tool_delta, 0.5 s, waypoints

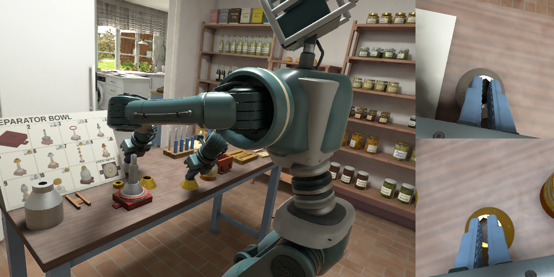R -22 428 938, -37 82 44, 76 0 65, 9. L -284 427 1036, -41 82 39, 69 0 72, 9. Base. Camera 470, 3 28 96, 99 -10 0

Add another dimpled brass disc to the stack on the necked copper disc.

R535514468494500508502 L513499480500500500502 B500500500
